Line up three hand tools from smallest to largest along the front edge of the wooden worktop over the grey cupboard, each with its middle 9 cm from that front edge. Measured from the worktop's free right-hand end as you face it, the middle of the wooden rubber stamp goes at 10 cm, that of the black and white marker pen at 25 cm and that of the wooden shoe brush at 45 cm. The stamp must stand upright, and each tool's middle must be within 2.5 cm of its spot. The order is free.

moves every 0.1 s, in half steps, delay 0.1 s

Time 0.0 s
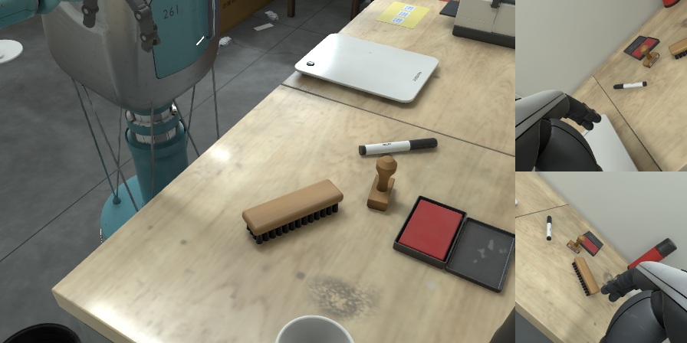C541 R453576408500600500584500446096t515488623i521606624m504606625e379572401 L511582472500600500416500554096t515512623i521394624m504394625e538536541

hold
R499510492t500506501i500494501m500494500
R496526480500502500500t500511501i500489501m500488500
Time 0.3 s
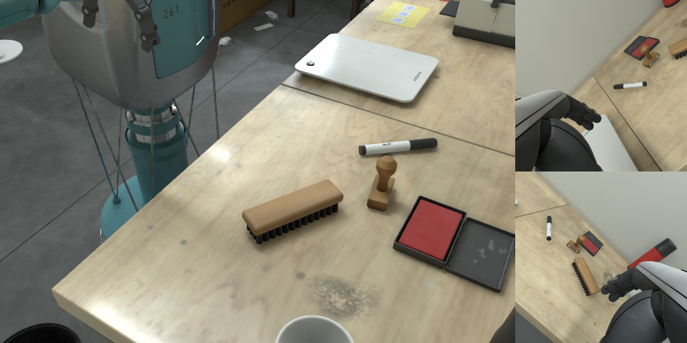C541 R453577408500600500584500446096t515489623i521604625m504605625e379574401 L511582472500600500416500554096t515512623i521394624m504394625e538536541

R492548467500506500500t500508501i500493501m500489500
R490564453502510498500t500506500i500495500m500495500
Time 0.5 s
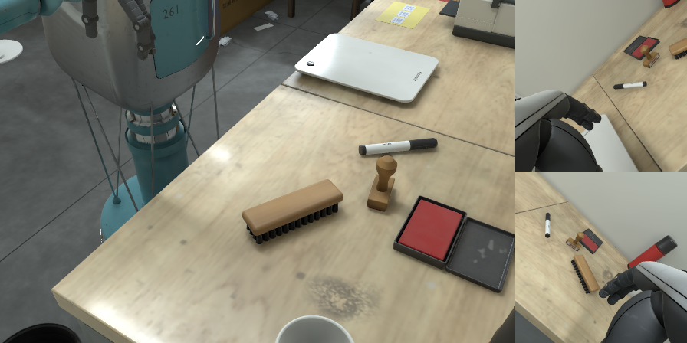C541 R452582404500600500583500444084t515497624i521596626m504596625e380581400 L511582472500600500416500554096t515512623i521394624m504394625e538536541

R493576444502512498500t500505501i500497500e506602513
R497582440502516498500t500518501i500488501m500495500
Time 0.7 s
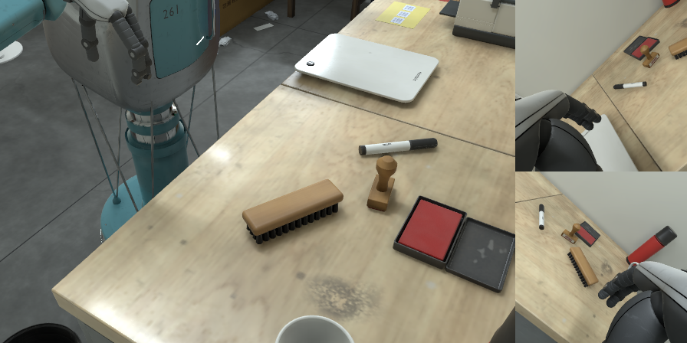C541 R452590398502600501581500441080t515500625i521594626m504595625e381592402 L511582472500600500416500554096t515512623i521394624m504394625e538536541

R509582440502518498500t500503500i500499500m500499500
R527578440502518498500t500511500i500494501m500495500
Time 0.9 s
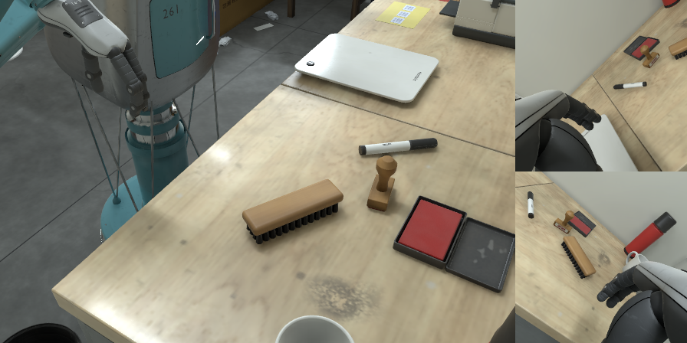C541 R452598392503600503577500436066t515509625i521588626m504592625e381601404 L511582472500600500416500554096t515512623i521394624m504394625e538536541

R551566443500518498500t500491499i500505499m500502500
R571554451500518498500
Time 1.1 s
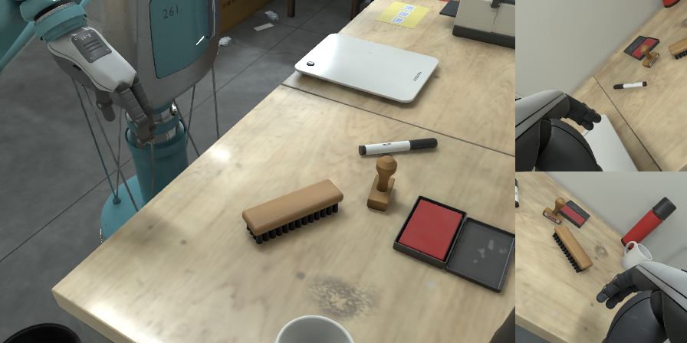C541 R455604387503600503573500432065t515509625i521589626m504591625e381603405 L511582472500600500416500554096t515512623i521394624m504394625e538536541

R568536465500516498500
R550518480500512498500m500501500
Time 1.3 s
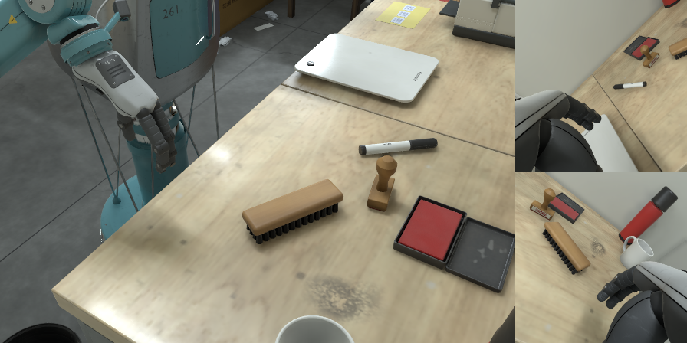C541 R465610382503600503568500427077t515501625i521593625m504594625e381596402 L511582472500600500416500554096t515512623i521394624m504394625e538536541

R535506490500506496500
R531504492500504496500e504448487
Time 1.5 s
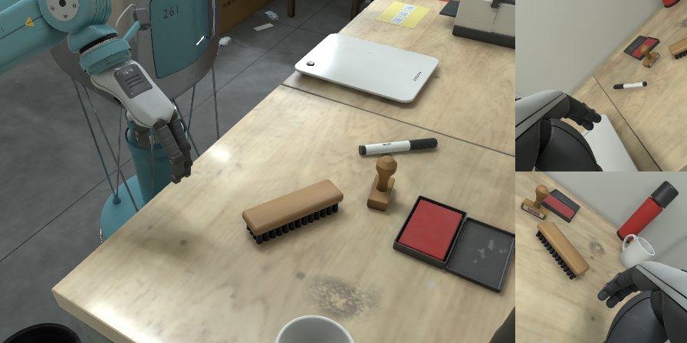C541 R468611381504600503566500425078t515500624i521593625m504594625e382590400 L511582472500600500416500554096t515512623i521394624m504394625e538536541

R531504492500506498500e512458486
R527504491502508498500e525494489
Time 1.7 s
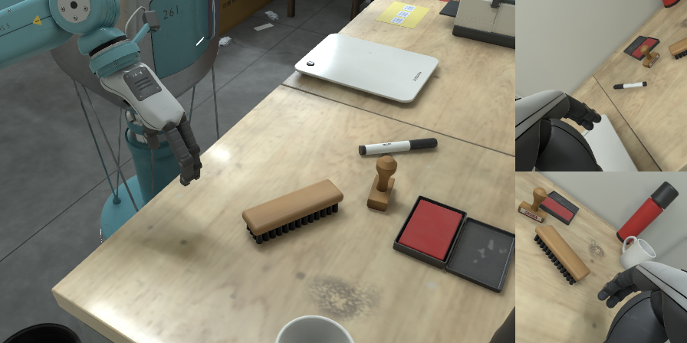C541 R472612380504600503565500424078t515500624i521593625m504594625e383585399 L511582472500600500416500554096t515512623i521394624m504394625e538536541

R529502490502506498500
R551510488502510498500
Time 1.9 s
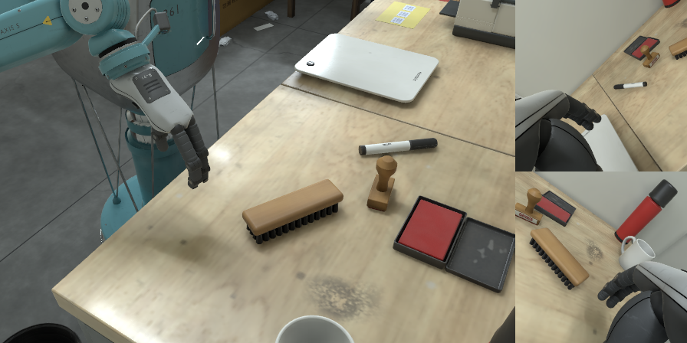C541 R475612379505600504563500422078t515500624i521593625m504594625e387588398 L511582472500600500416500554096t515512623i521394624m504394625e538536541

R584514482502514498500
R602514481502518498500
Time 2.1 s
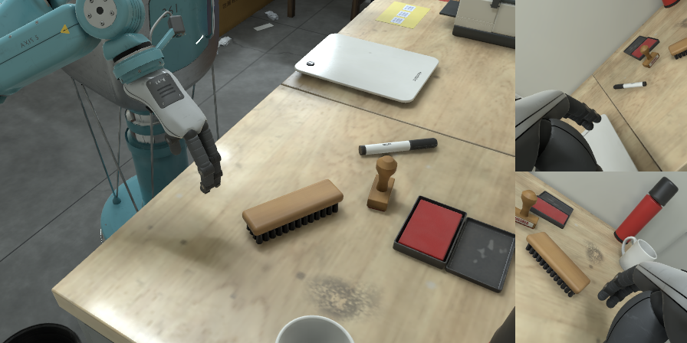C541 R483614377506600505558500419079t515500624i521593625m504594625e399597396 L511582472500600500416500554096t515512623i521394624m504394625e538536541

R603510483500518498500
R597510482500516496500
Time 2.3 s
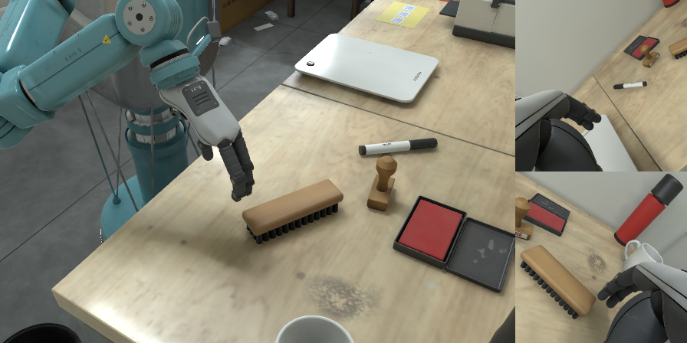C541 R494615376507600505553500415079t515500624i521593625m504594625e413601396 L511582472500600500416500554096t515512623i521394624m504394625e538536541

R592512481500514496500
R579512484500510498500
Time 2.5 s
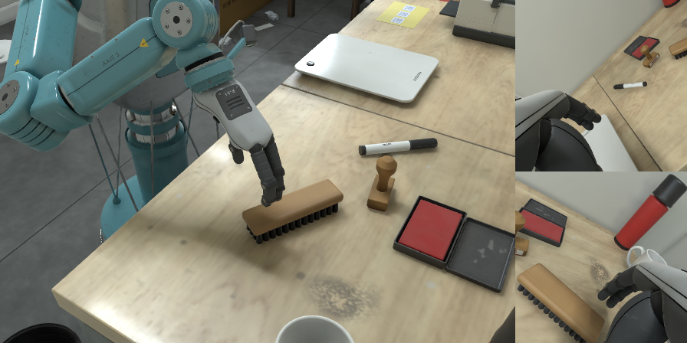C541 R504616374508600505549500413079t515500624i521593625m504594625e424603397 L511582472500600500416500554096t515512623i521394624m504394625e538536541

R563508486500506498500
R535506492
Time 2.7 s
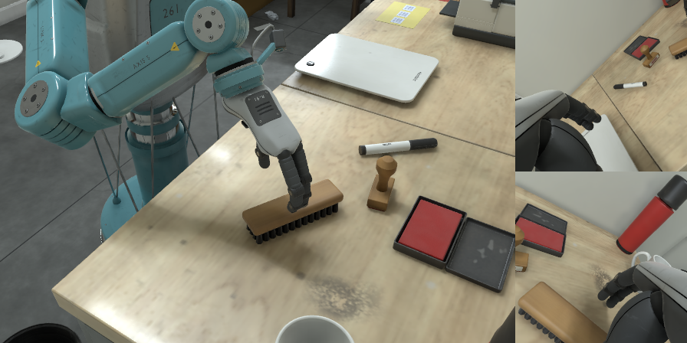C541 R512617373509600505547500411079t515500624i521593625m504594625e431603398 L511582472500600500416500554096t515512623i521394624m504394625e538536541

R514504496
hold
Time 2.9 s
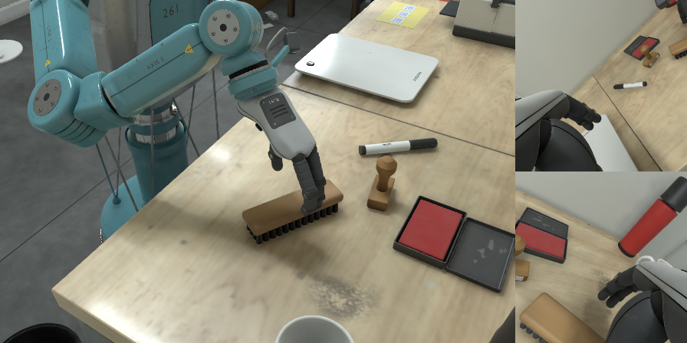C541 R513617372509599505546500411079t515500624i521593625m504594625e433603398 L511582472500600500416500554096t515512623i521394624m504394625e538536541

hold
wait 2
R498500498
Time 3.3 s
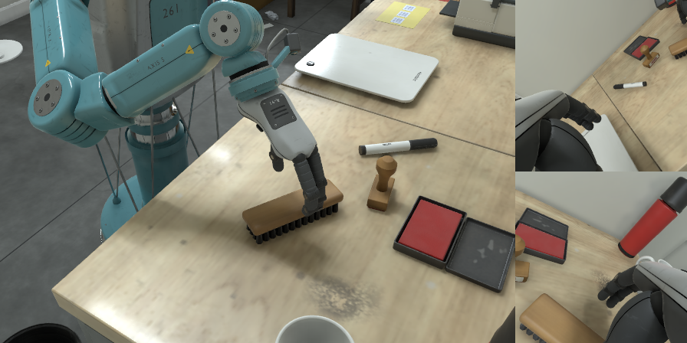C541 R513617372509599505546500411079t515500624i521593625m504594625e432603398 L511582472500600500416500554096t515512623i521394624m504394625e538536541

hold
hold
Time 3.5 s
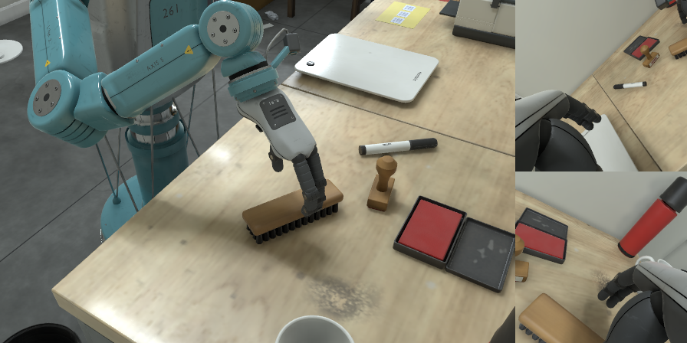C541 R513617372509599505546500411079t515500624i521593625m504594625e432603398 L511582472500600500416500554096t515512623i521394624m504394625e538536541

hold
R500518502t500504500i500495500m500496500
R500536502t500505500m500495500
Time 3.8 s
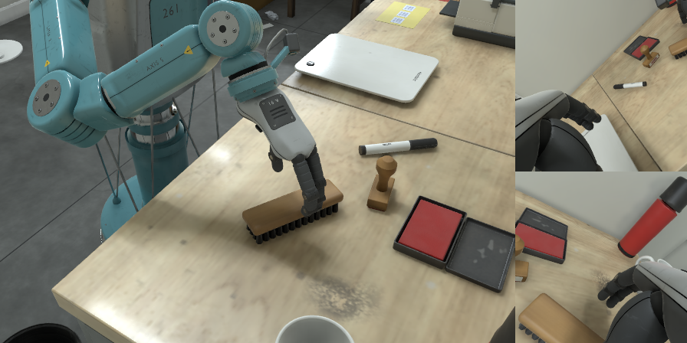C541 R513618372509599505546500411078t515500624i521593625m504594625e432604398 L511582472500600500416500554096t515512623i521394624m504394625e538536541

R500548502500502500500i500495500m500495500
R500548504t500505500i500495500m500495500
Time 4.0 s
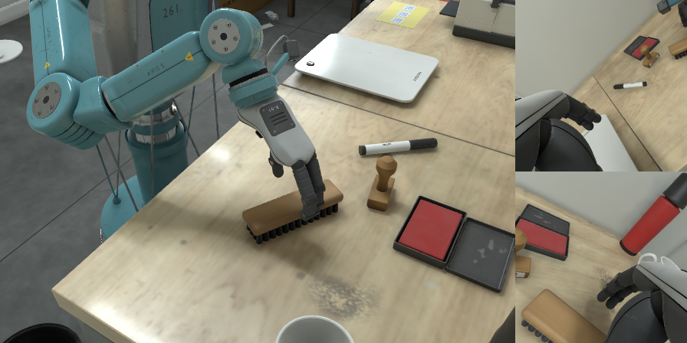C541 R513622372509599505546500411071t515504624i521589625m504590625e431606399 L511582472500600500416500554096t515512623i521394624m504394625e538536541

R502540504t500504500i500495500m500495500
R500530502t500504500i500495500m500495500
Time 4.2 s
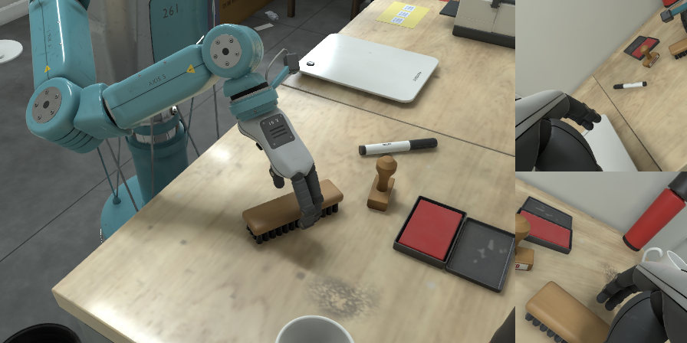C541 R513627373509599505545500411066t515506624i521586625m504587625e430608400 L511582472500600500416500554096t515512623i521394624m504394625e538536541

R500516500t500504500i500495500m500495500
Rt500504500i500495500m500495500
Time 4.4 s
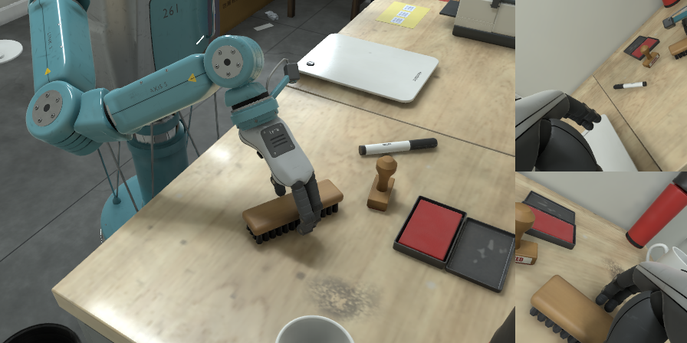C541 R513630373509599505545500411060t515508624i521583625m504584625e429609400 L511582472500600500416500554096t515512623i521394624m504394625e538536541

R500500500t500504500i500495500m500495500
Rt500504500i500495500m500495500
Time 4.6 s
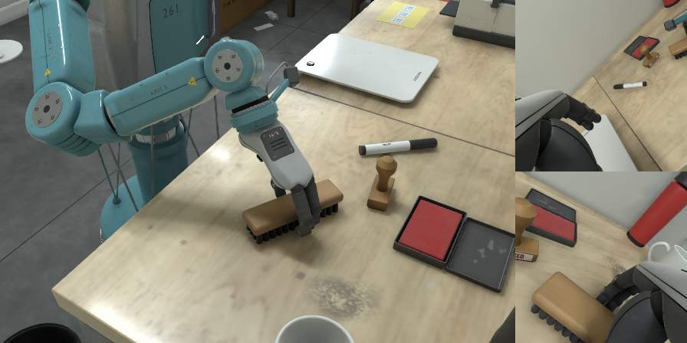C541 R513630373509599504545500411055t515510624i521580625m504581625e429609400 L511582472500600500416500554096t515512623i521394624m504394625e538536541

Rt500504500i500495500m500495500
Rt500504500i500495500m500495500
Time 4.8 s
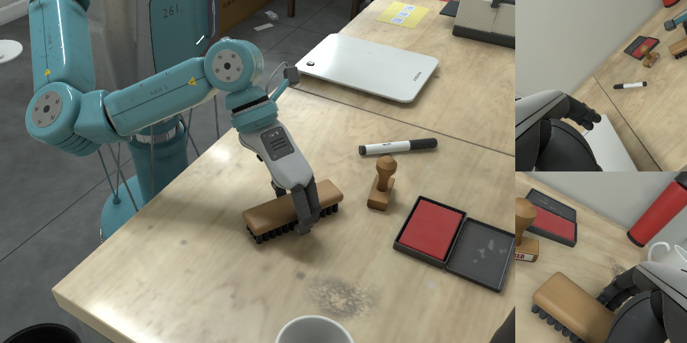C541 R513630373509599504545500411050t515513624i521577625m504578625e429609400 L511582472500600500416500554096t515512623i521394624m504394625e538536541

Rt500504500i500495500m500495500
Rt500504500i500495500m500495500
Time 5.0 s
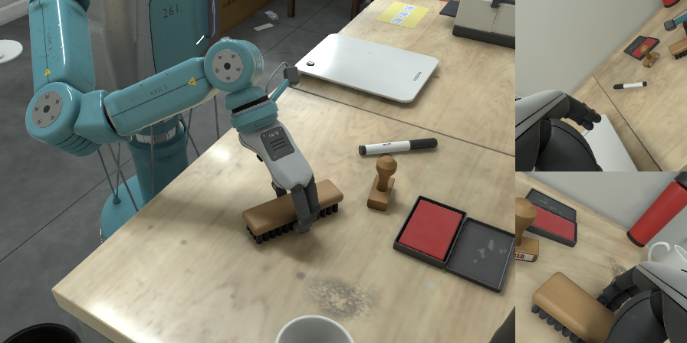C541 R513630373509599504545500411044t515515624i521574625m504575625e429609400 L511582472500600500416500554096t515512623i521394624m504394625e538536541

Rt499500500i501500500m500495500
Ri500501500m500498500
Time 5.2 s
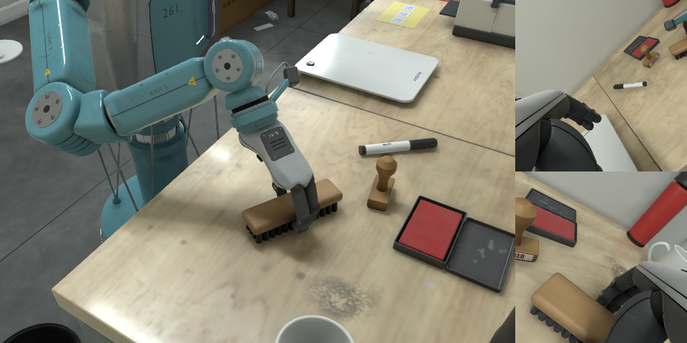C541 R513630373509599505545500411042t515515625i521573626m504572626e429609400 L511582472500600500416500554096t515512623i521394624m504394625e538536541

Rt500506499i500497499m500499499
Rt501512499i499493499m500498499
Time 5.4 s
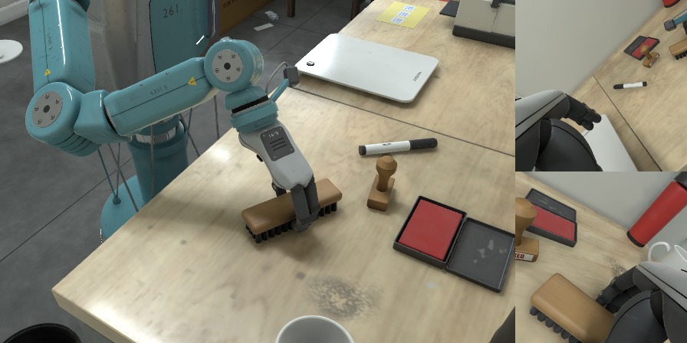C541 R513630373509599505545500411042t515515624i521573625m504572626e429609400 L511582472500600500416500554096t515512623i521394624m504394625e538536541

R500496500t502515498i500491499m500496499
R500488500m500496499
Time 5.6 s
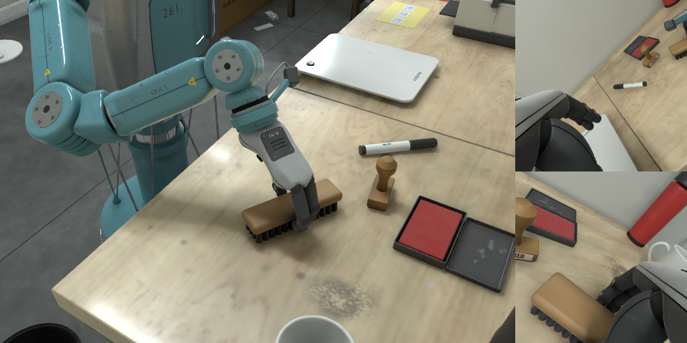C541 R513630373509599505545500411038t515518624i521572625m504572625e429609400 L511582472500600500416500554096t515512623i521394624m504394625e538536541

R500476500t501513498i500490498m500494499
R500468500
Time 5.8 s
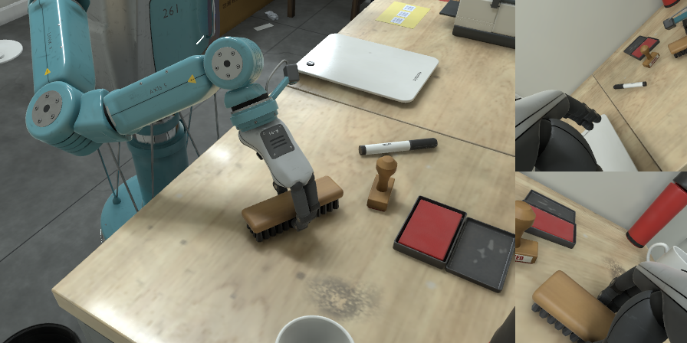C541 R513628373509599504545500411038t515518624i521571626m504571625e430608400 L511582472500600500416500554096t515512623i521394624m504394625e538536541

R502464500
R502464500
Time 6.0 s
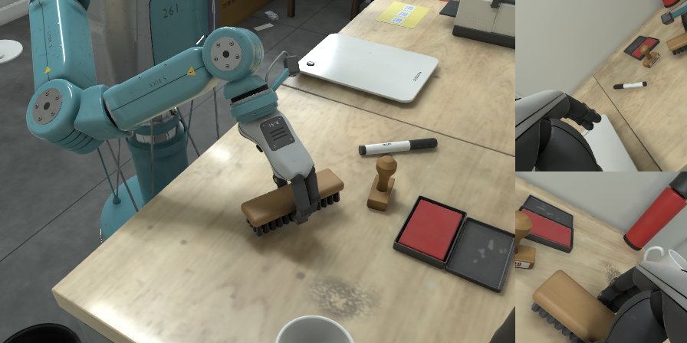C541 R513624373509599504546500411038t515518624i521571625m504571626e431607399 L511582472500600500416500554096t515512623i521394624m504394625e538536541

R500478500
R498492500
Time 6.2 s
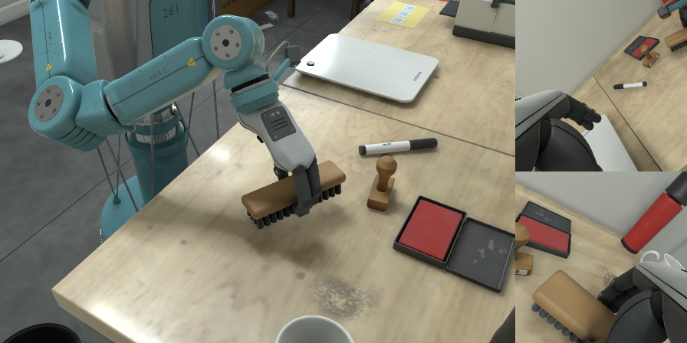C541 R513621373509599505546500411038t515518624i521571625m504571626e432605399 L511582472500600500416500554096t515512623i521394624m504394625e538536541

hold
hold
hold
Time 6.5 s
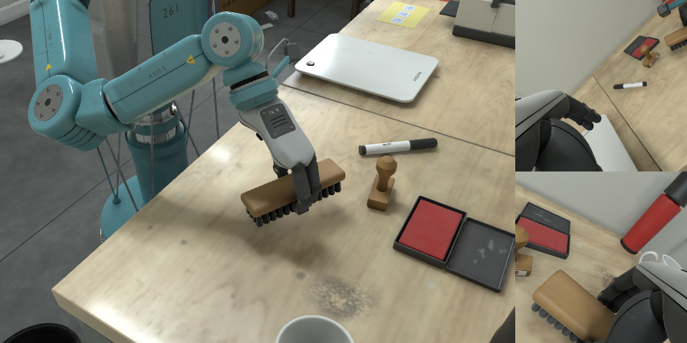C541 R513621373509599505545500411038t515518624i521571625m504571626e432605399 L511582472500600500416500554096t515512623i521394624m504394625e538536541

hold
R502500500
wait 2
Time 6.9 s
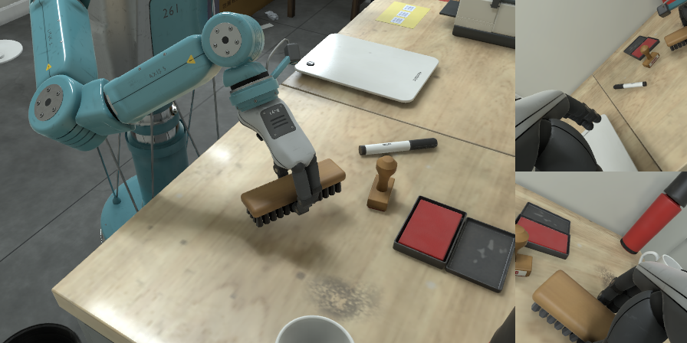C541 R514621373509599505546500411038t515518624i521571625m504571626e432605399 L511582472500600500416500554096t515512623i521394624m504394625e538536541

hold
R499498522500496500500e496498497
R498498547500492500500
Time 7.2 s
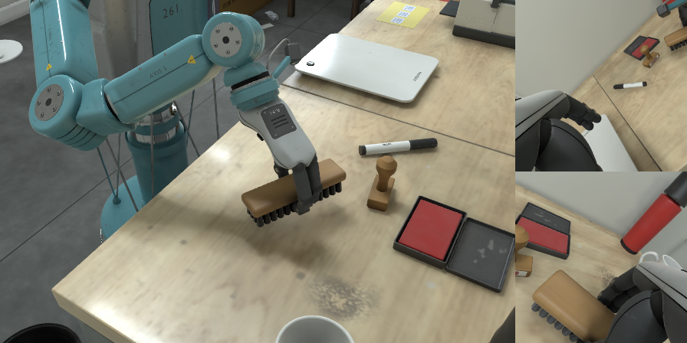C541 R514621373509599505546500411038t515518624i521571625m504571626e431605399 L511582472500600500416500554096t515512623i521394624m504394625e538536541

R497496573500484500500
R497496589500474500500
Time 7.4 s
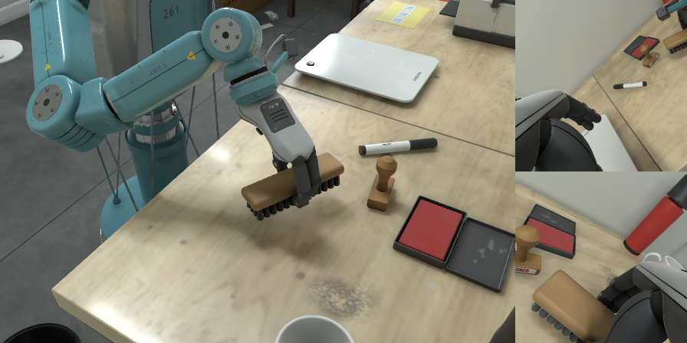C541 R513621379509599505549500413038t515518624i521571625m504571626e431606399 L511582472500600500416500554096t515512623i521394624m504394625e538536541

R498496599502468500500
R497498605502466502500
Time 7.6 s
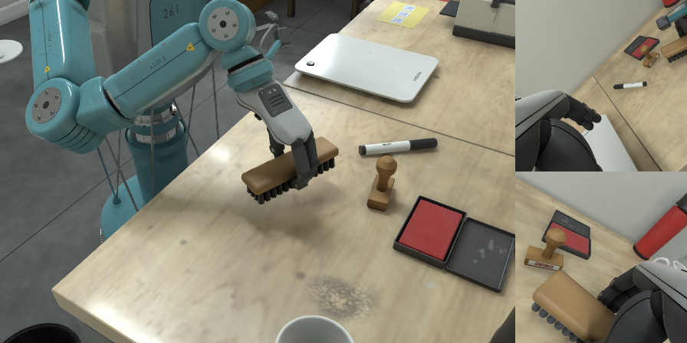C541 R513621389509599505558499419038t515518624i521571625m504571626e430608400 L511582472500600500416500554096t515512623i521394624m504394625e538536541

R497498607500466502500
R497498607500466500500
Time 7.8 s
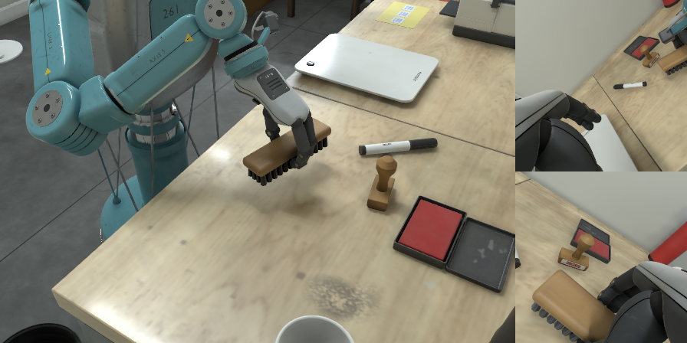C541 R512620401508599507568500427038t515518624i521571625m504571626e430609400 L511582472500600500416500554096t515512623i521394624m504394625e538536541

R496502601502468500500
R497512591502470502500e513512508
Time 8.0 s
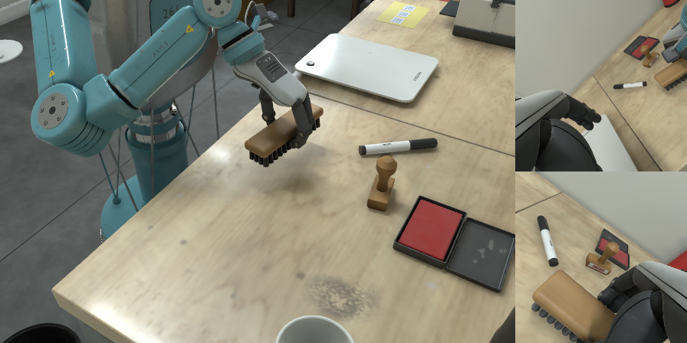C541 R512620412507599507576499436038t515518624i521571625m504571626e432611402 L511582472500600500416500554096t515512623i521394624m504394625e538536541

R498528569502480502500e505516509
R499542542e495522511
